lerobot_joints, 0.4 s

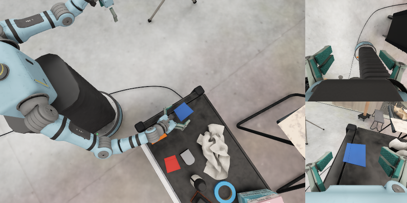R joints 19 46 68 -111 40 -40, 552 -493 1032, 84 5 -54, 15 -98 14, 120. L joints 69 0 46 0 -115 0, 552 212 1117, 0 0 -100, 0 -100 0, 120. Torso joints 480. Camera 350 -515 2053, 11 16 -98, 82 -57 0
{"right_j1.pos": 18.7, "right_j2.pos": 45.9, "right_j3.pos": 68.0, "right_j4.pos": -111.4, "right_j5.pos": 39.8, "right_j6.pos": -40.3, "right_grip.pos": 100, "left_j1.pos": 69.4, "left_j2.pos": 0.0, "left_j3.pos": 45.7, "left_j4.pos": 0.0, "left_j5.pos": -115.1, "left_j6.pos": 0.0, "left_grip.pos": 100, "t1.pos": 480.0}

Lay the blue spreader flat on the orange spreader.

{"right_j1.pos": 27.7, "right_j2.pos": 39.9, "right_j3.pos": 54.1, "right_j4.pos": -110.3, "right_j5.pos": 39.5, "right_j6.pos": -52.4, "right_grip.pos": 78, "left_j1.pos": 69.6, "left_j2.pos": 0.0, "left_j3.pos": 45.4, "left_j4.pos": 0.0, "left_j5.pos": -115.0, "left_j6.pos": 0.0, "left_grip.pos": 100, "t1.pos": 480.0}
